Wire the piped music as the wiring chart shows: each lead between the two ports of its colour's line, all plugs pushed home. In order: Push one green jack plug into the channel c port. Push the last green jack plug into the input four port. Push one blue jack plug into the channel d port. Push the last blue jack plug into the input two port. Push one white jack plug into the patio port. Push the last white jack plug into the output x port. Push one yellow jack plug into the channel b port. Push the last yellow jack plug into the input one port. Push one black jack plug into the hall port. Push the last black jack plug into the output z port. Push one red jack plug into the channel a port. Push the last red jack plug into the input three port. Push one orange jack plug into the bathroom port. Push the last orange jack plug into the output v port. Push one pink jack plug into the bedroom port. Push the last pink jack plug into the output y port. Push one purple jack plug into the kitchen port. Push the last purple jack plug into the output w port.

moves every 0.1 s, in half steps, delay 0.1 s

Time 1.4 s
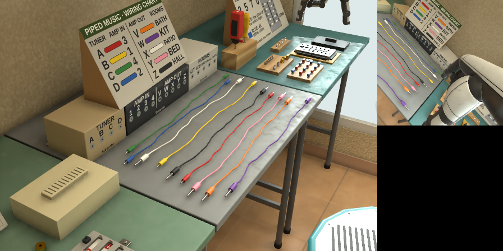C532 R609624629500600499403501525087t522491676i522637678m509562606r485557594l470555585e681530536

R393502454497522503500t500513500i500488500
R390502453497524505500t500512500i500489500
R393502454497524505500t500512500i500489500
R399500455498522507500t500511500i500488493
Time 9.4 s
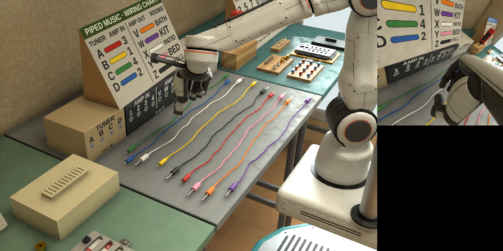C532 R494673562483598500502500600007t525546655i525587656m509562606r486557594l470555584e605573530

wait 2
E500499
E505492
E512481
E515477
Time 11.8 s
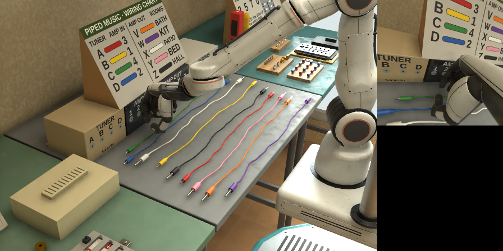C532 R472689559469595496449487585007t525546655i525587656m509562606r486557594l470555584e598574531

R500506500
R500498500499500503500
hold
R503498501
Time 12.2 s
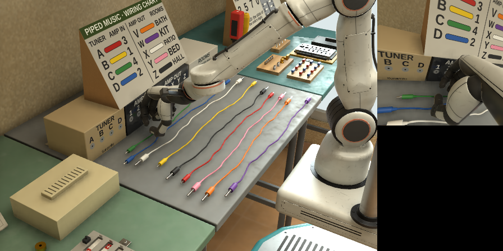C532 R472690559468594495448486585007t525546655i525587656m509562606r486557594l470555584e597574531

R502500499
R493504493494506501500
R484510486488512503500
R477516479485516502500
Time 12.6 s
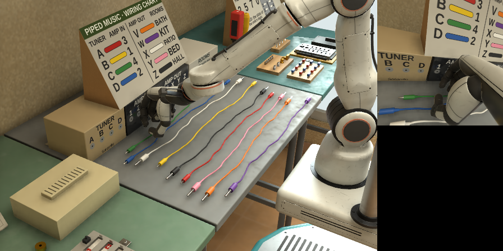C532 R471691557467594494451489587007t525546655i525587656m509562606r486557594l470555584e596574531

R476520477482518502500
R476522480483516503500
R483524484488512503500
R492524491494508501500
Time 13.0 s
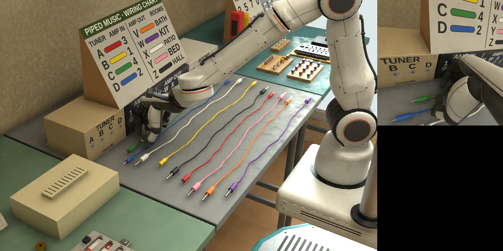C532 R465695552464592487462498593007t525546655i525587656m509562606r486557594l470555584e589576531

R499522498
R501512502498500501500
hold
hold
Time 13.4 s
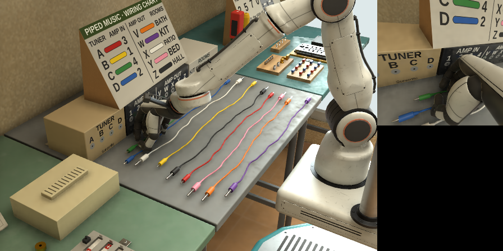C532 R464699552463592486465500594007t525546654i525587656m509562606r486557594l470555584e585577530

R503500501t500502500i500498500
Rt499504500i500496500
hold
Rt499503500i500496500
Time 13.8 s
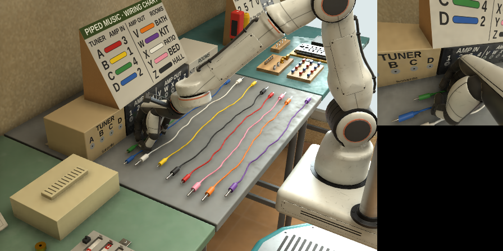C532 R464699551463592486465500593002t525550654i525584656m509561606r486557594l470555584e585577530

Rt499502500i500496500
Rt500502500i501495500
Rt500503500i501495500
Ri501495500
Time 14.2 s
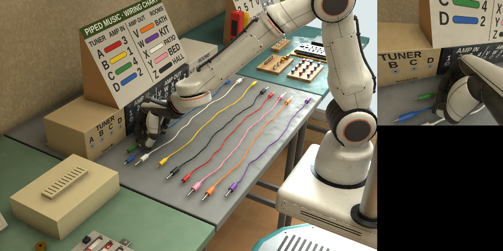C532 R465699551463592486465500593000t525552654i526580657m509561606r486557594l470555584e585577530

Rt500503500i500495500
Rt499503501i500495500
Rt499504501i500495500
Rt499504500i500495499
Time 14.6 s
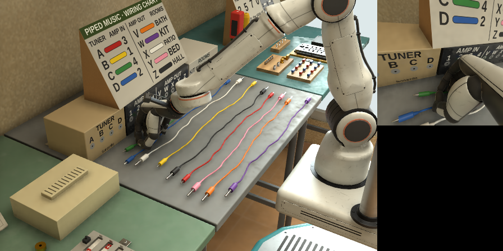C532 R465699552463592486464500593000t525555655i526574657m509561606r486557594l470555584e585577530

Rt500504500
Rt499500499i500499499
Rt500503498i501496497m500501499r500501499
Rt500506497i501493496m500500496r500500496l501501496
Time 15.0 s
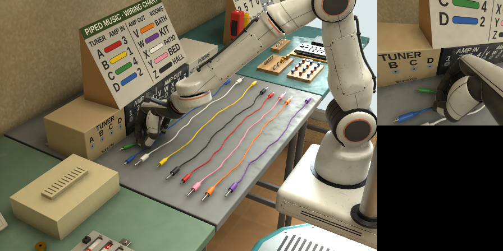C532 R465699552463592486465500593000t525556655i526574657m509561605r486557594l470555584e585577530

Rt501508496i502491495m500499495
Rm500500495r500500496l501501496
Rm500500495r500500496l501501497
Rm500500496r500501496l501501497
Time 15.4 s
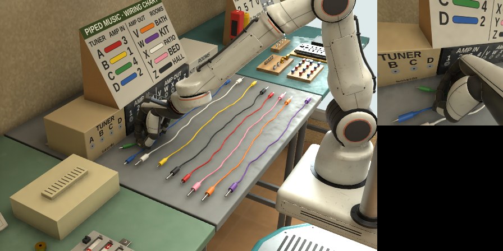C532 R465699552463592486465500593000t526556654i527573657m509562599r486557588l470557579e585577530

Rm500500496r500501496l500501497
R501498502500498500500m500500496r500501496l500501497
R502496503502494499500m500500496r500501496l500501497
R506492506503488498500m500500496r500501496l500501497
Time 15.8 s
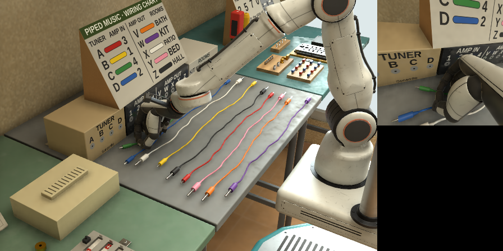C532 R465699552464592485463500593000t526556654i527573657m509562593r486558583l469559575e585577531

R510488508506480494500t500506498i501494497m500501497l500501497
R514486510507472493500t499505498i500495497m500502498r499502498
R516488514509468492500i501494497m500502498
R517492513509466492500t500506497i501493496r499502499
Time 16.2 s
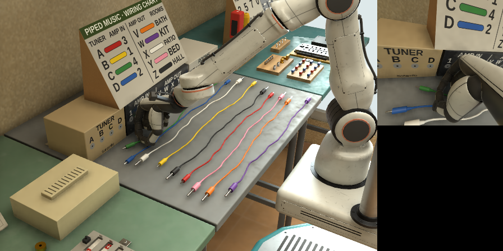C532 R467697553470594484448498585000t525556655i526574657m509563590r486559580l469560572e588576532

R517496513510468494500t500507497
R517498513510466494500t500508496i501492495
R516502511510468494500
R514502510510472496500
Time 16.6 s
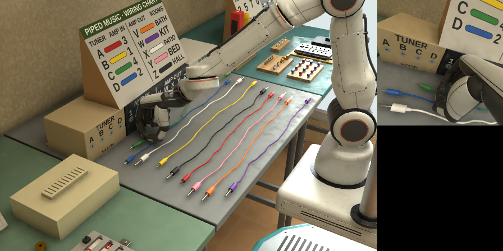C532 R471697556481597486426495567000t525556655i527573657m509564589r485560579l469560572e592575533

R511504507508478497500
R510504508508482497500
R509504506506486499500
R508504505504488500500r500501500
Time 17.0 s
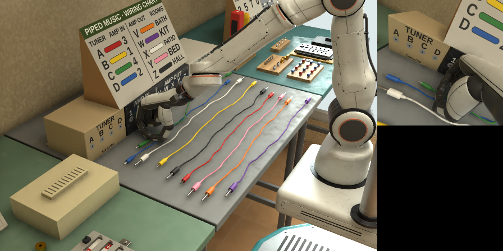C532 R473699558484598489417493555000t525556655i527573657m509564589r485560579l469560572e593575534

Rt500504498i501497497m500500503r500499502l501499502
Rt499496499i499507499m500499506r500497509l502497507
Rt499491500i498512500m500498513r500498507l501497510
Rt499490501i498512500m500499507r500498510l501498508
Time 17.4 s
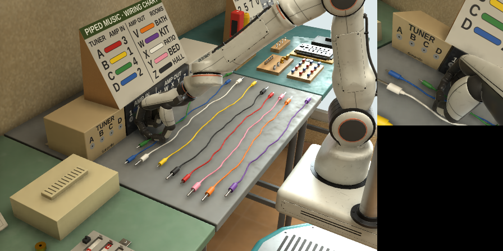C532 R473699558485598489415493553000t525553653i526580656m509562596r486558587l470556579e593575534

Rt499491501i499507500l500499506
Rt500493501m499500503l500500502
Rt500494501r500500502l500500501
R501496502t500495502
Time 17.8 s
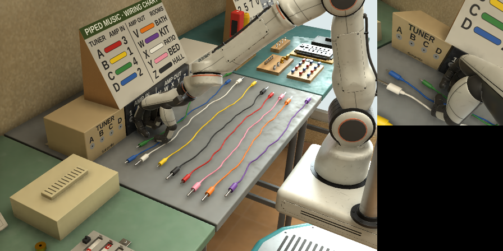C532 R473699558485598489415493553007t524546653i525588656m509562601r486557593l469556584e593575534

R500478500m500500503
R501458497t499498502i500499500m500500503
R494452487t500501501
R489462479t500503500
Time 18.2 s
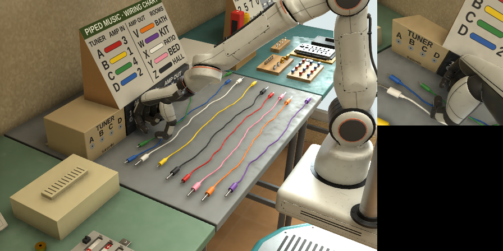C532 R473692557484598489415492553010t524543656i525588657m509561605r486557594l469556585e597574533

R491478482t500503499
hold
hold
Rt500501500
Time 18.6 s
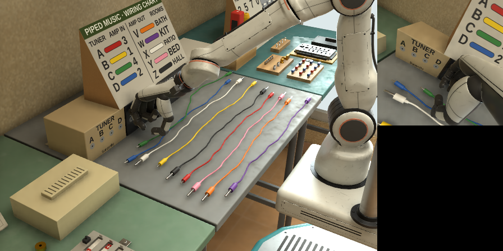C532 R472690555485598489415493553008t524545655i525588657m509561605r486557594l469556585e598574533

R500500500
R500506496500506500500
R495512492501512502500
R490518487501516502500
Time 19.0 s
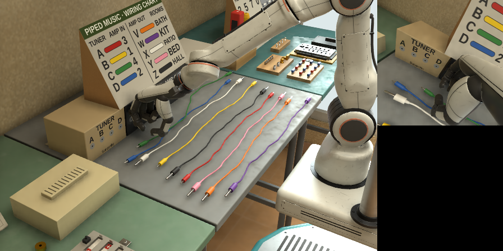C532 R471691554485598490417493555007t524546655i525588657m509561605r486557594l469556585e597574533

R489522486502518503500
R491524489502516503500
R492524491500512504500
R497522495
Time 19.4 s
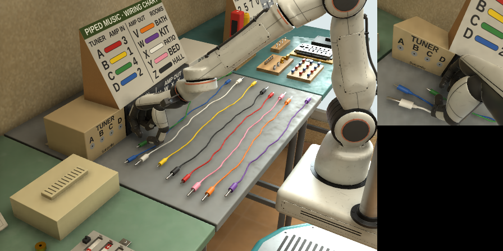C532 R469696552482598493424490565007t524546655i525588657m509561605r486557594l469556585e592575532

R501520497501502502500
R503512501
hold
Rt500503501i500495500
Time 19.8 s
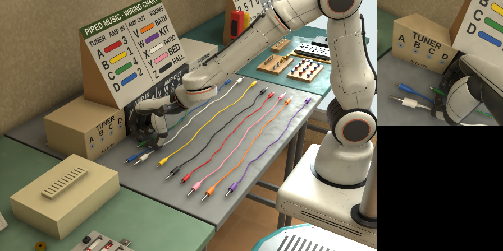C532 R468699551481598494425490566006t524547654i525588657m509561605r486557594l469556585e589576532

Rt500503501
Rt500503501i501495500
Rt500503501i501494500
hold
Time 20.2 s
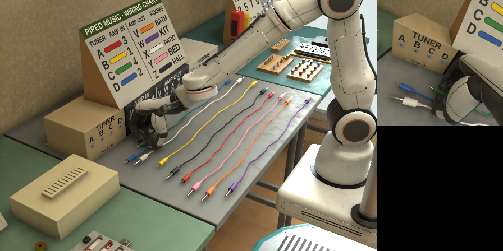C532 R468699551481598493425490566001t525550654i526582657m509561605r486557594l469556585e589576532

Rt500503500i501494499
Rt500503500i500498499
Rt499500500i500498499
Rt500503499i500495498m500500498r500501498l501500498
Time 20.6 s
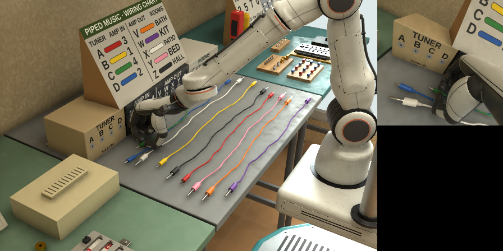C532 R468699551481598494425490566000t525551654i526579657m509561605r486557594l469556585e589576532

Rm500500496r500500496l501500496
Rm500500495r500500496
Ri501496498m500500496r500500496l500501497
Rm500501496r500501497l500501497
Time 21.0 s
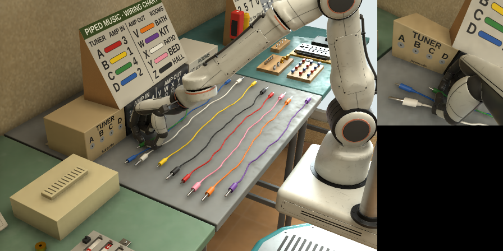C532 R468699551481598494425490566000t525551654i526577657m509561600r486557590l470556581e589576532

Rr500501497
hold
R502496503r500501499
R506478506500502500500m500500501r500501500l501500501
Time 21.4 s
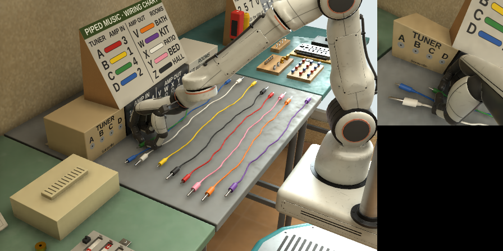C532 R468699551481598494425490566000t525551654i527577657m509563597r486558586l470557578e589576532

R509458504500510500500r500501501
R511442491499526498500t500504498i500495498
R511440476496542498500t500505498m500500499r500500499
R512446467495552496500t500506498i501494497l500500499
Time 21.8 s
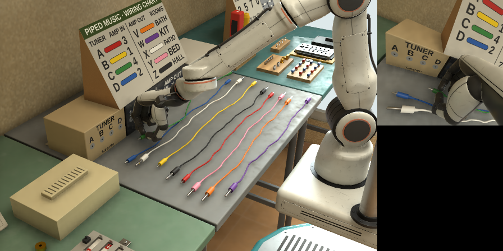C532 R470690550480598496435490575000t525551654i526577657m509562598r486558587l470557579e594575531

R513458461495556496500m500500499
R512472459495558496500t501507497i502493496m500500499r499501498l500500498
R511482460495558496500t501508497i502492496m500500498
R509492461495558496500
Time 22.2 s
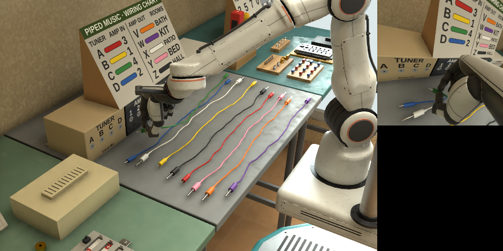C532 R472681542480598502477494597000t525551654i527577657m509562596r486559585l469557577e589576526

R509500461493558497500t501509496i501491495m500500498r500501498l501501499
R509504461493558497500
R511502465493554497500t501510495i501490494m500501498r500501498l500501498
R509502466493550497500
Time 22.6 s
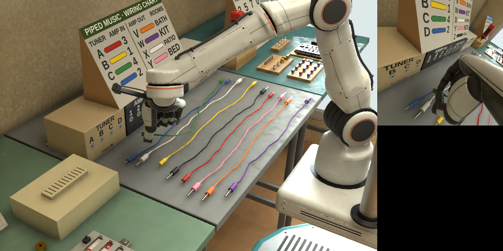C532 R474681535482598506515496599000t524552654i526577657m509563594r486560584l470558576e580579522

R508502471494544499500t501511495i502489494m500500498r500501498
R504504476494538499500
R499506484496530500500t502512494i503488493m500500498r500501498l501501498
R493510493497522499500
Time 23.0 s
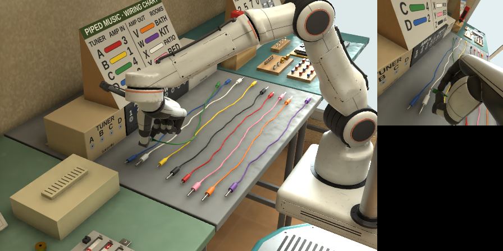C532 R475681530484598509545499589000t524552654i526577657m509563592r486561582l469558575e570585518

R493510500497512499500t501513494i502487492m500501498r500501498
R497506502
hold
Rt501510496i502490495m500500499r499500499l500500499
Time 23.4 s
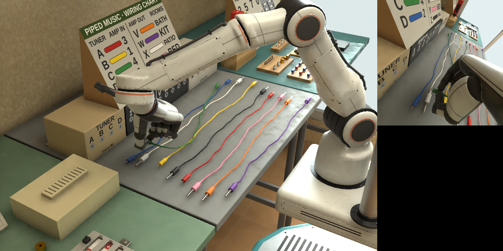C532 R474683529485598509552500585000t524552654i526577657m509564590r486561580l469559573e565588517

Rt501506498i501494497
hold
Rt501506497
hold
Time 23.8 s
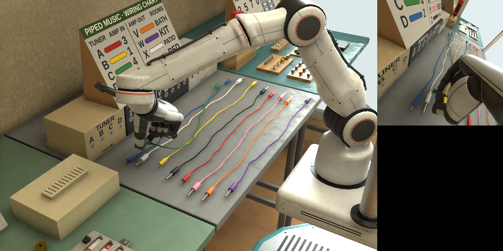C532 R474683529485598509552500586000t524552655i526577657m509564589r485561579l469559572e565588517

hold
R477504516501504502500
R452510532502506503500
R435516543502506503500i501493496
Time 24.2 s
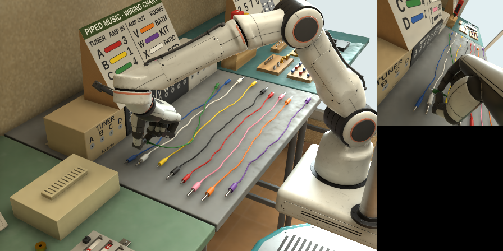C532 R468684533484598510554500584000t524552655i526577657m509564589r485561579l469559572e561590518

R433516544502506503500t501508496i502492495
R442510539500504504500t501509496i502491495
R454504531t501510495i502490494
R469498522t502512494i502489493
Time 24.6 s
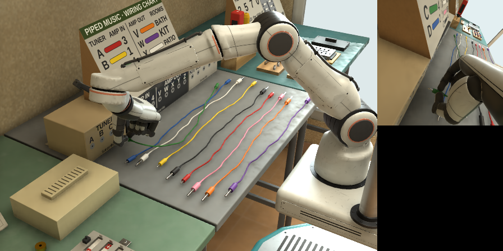C532 R456687540484598511556500583000t525552655i527577657m509564589r485561579l469559572e552598519

R482498513t502513494i503487493
R488496507502500503500t501511495i502489494
R493496507t500507497i500493496
R496498505t500506497i499494496
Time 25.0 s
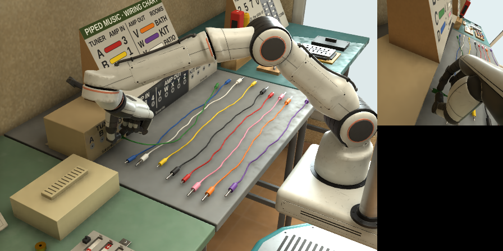C532 R452687543483598512556500583000t524552655i527576657m509564589r485561579l469559572e548601520

Rt501506497i501494497
hold
hold
R500498500t501509496i501491495m500500501l501500501
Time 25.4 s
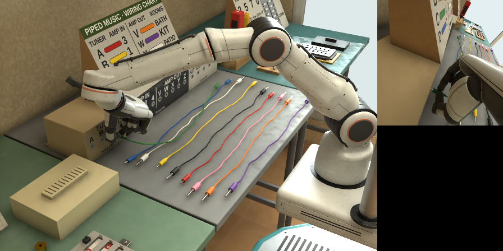C532 R452687543482598512556500583000t524552655i527577657m509564589r485561579l469559572e548601520

R498498501t502511495i502489494
R498498504
R496498505t502512494i502488493
R494498506t502515493i502486492m500500499
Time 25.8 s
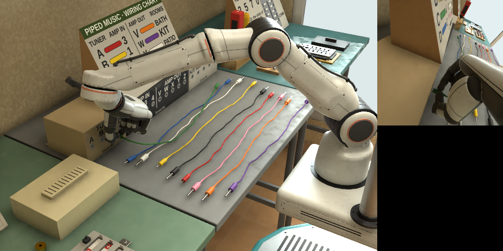C532 R451687543482598512556500583000t524552655i526577657m509564590r485561580l469559573e547602520

R493498507t503517491i504484490
R489498509t503519490i504482489
R489498509t504521489i505480487
R489498512t504523487i505478485
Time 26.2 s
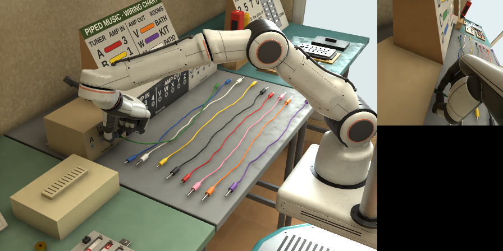C532 R450687544483598512557500582000t524552654i526577657m509564589r485561580l469559573e546603520

R487496510
R489496509
R494498506
hold
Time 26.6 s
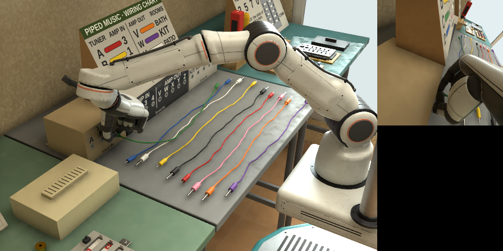C532 R449687545483598512557500582000t523553654i526577657m509564589r485561580l469559573e545604521

hold
R498498504t503512494i503488493
R501498502t501500500i500499500l500500501
Rt500499500i499501500l500500501
R500498500t499498500i499502500l501500500
